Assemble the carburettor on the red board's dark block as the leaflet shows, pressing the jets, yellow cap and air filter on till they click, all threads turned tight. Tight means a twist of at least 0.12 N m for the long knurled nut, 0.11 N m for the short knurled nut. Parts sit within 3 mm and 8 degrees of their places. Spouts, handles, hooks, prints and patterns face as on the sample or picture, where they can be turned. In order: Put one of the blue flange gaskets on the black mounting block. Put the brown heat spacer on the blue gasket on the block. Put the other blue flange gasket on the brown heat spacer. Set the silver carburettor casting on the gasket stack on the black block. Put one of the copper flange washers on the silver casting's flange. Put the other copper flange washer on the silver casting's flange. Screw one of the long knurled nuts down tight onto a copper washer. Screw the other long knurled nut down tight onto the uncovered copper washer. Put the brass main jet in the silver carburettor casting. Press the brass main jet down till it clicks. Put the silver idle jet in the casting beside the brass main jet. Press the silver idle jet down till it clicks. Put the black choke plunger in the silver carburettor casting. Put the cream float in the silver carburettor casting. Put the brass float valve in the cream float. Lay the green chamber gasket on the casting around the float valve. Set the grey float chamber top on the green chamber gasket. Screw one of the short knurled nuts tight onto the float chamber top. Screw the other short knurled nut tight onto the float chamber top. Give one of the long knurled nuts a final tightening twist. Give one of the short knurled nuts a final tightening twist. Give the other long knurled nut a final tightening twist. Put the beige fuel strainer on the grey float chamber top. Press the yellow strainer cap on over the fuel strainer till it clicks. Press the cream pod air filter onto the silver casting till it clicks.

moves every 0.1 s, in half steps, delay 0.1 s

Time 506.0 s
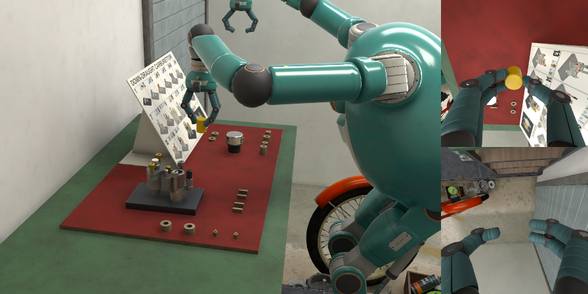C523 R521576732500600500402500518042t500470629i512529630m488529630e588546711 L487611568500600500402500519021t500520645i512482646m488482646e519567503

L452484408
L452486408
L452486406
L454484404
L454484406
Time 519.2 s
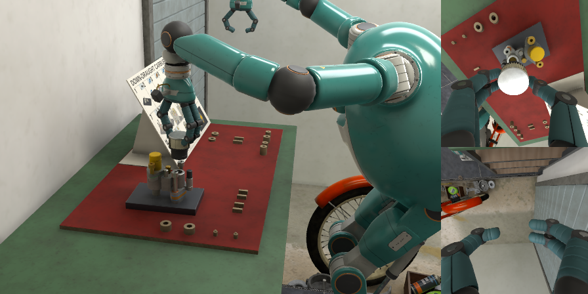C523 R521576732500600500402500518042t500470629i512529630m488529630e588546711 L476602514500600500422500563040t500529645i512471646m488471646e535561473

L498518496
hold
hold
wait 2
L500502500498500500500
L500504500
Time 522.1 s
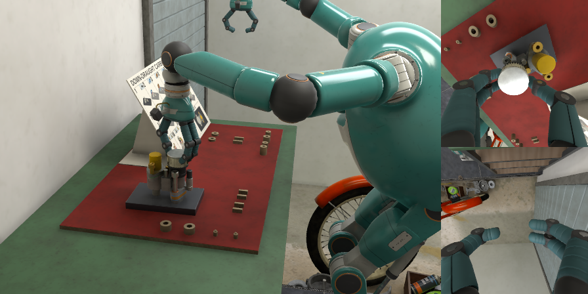C523 R521576732500600500402500518042t500470629i512529630m488529630e588546711 L476613513499600496423501563037t500527645i512473646m488473647e536565472

L500516500
Li500508498m500509498
hold
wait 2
L500508500
L500502500
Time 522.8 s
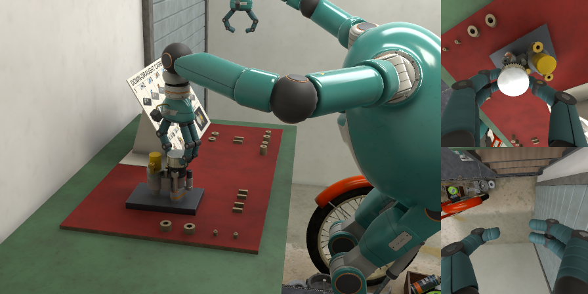C523 R521576732500600500402500518042t500470629i512529630m488529630e588546711 L475614513498600496423501563038t500527645i512472646m488472646e536565472

L500500500
hold
L500502500
hold
Lt500490498i500507499m500508499
Lt500497500i500503500m500503500
Lt500501500i500499500m500499500
Lt500502500i500498500m500498500
Lt500503500i500497500m500497500
Lt500504500i500496500m500496500
Lt500505500i500494500m500495500
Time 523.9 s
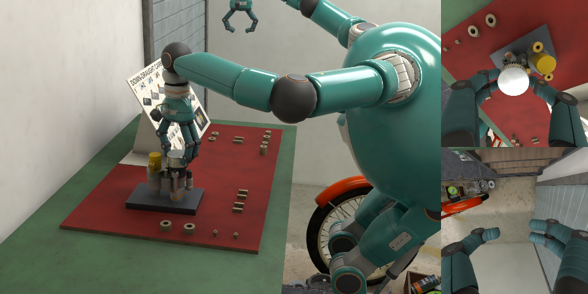C523 R521576732500600500402500518042t500470629i512529630m488529630e588546711 L475614513499600496423501563044t500531645i512470647m488469647e536565472

Li500496500
Li500498500m500498500
hold
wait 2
L500482500t500509500i500492500m500492500
L502462500t500517500i500484500m500483500
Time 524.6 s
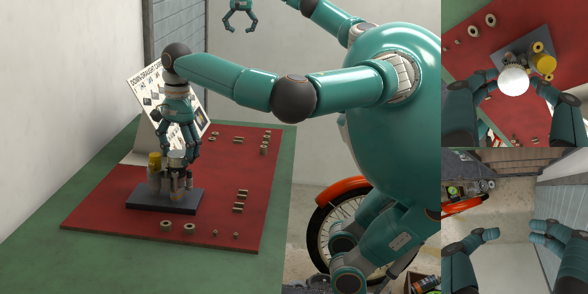C523 R521576732500600500402500518042t500470629i512529630m488529630e588546711 L475614513499600496423501563053t500535645i512465647m488465647e536565472

L510448501t500517500i500484500
L524444502t500511500
L549442503e522466480
L569444507
L575448506
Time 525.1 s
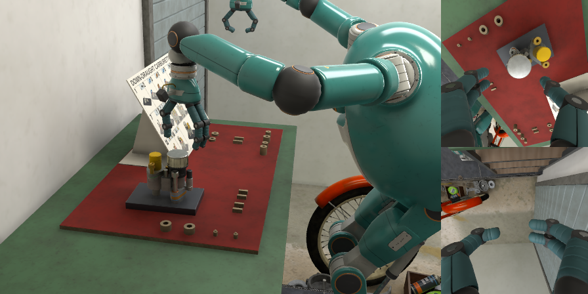C523 R521576732500600500402500518042t500470629i512529630m488529630e588546711 L481601514498600496423501563086t500553646i512449647m488449647e538559470

L569456507i500499500
L553466505
L535478504
L516490502
hold
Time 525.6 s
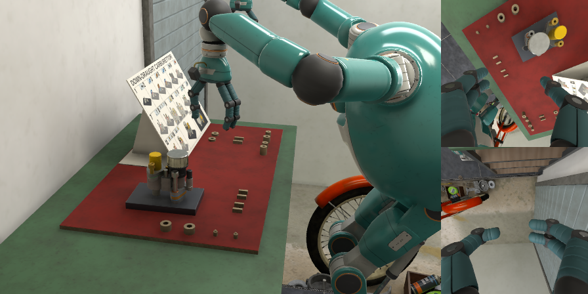C523 R521576732500600500402500518042t500470629i512529630m488529630e588546711 L497590515498600496423501563087t500553646i512448647m488449647e545553464

hold
hold
L500500500
hold
hold
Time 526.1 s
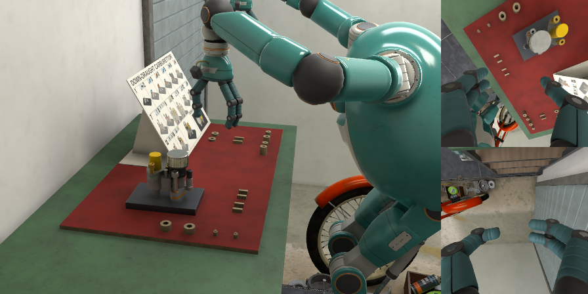C523 R521576732500600500402500518042t500470629i512529630m488529630e588546711 L498590515499600496423501563087t500553646i512448647m488449647e545553464

hold
hold
hold
hold
hold
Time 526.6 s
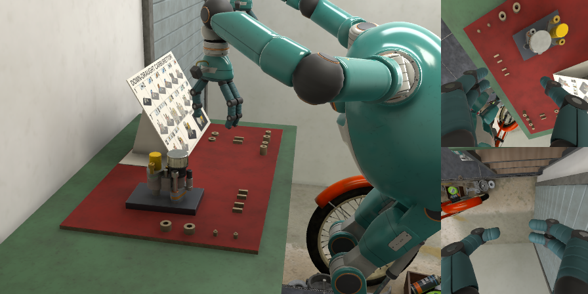C523 R521576732500600500402500518042t500470629i512529630m488529630e588546711 L498590515499600496423501563087t500553646i512448647m488449647e545553464

done
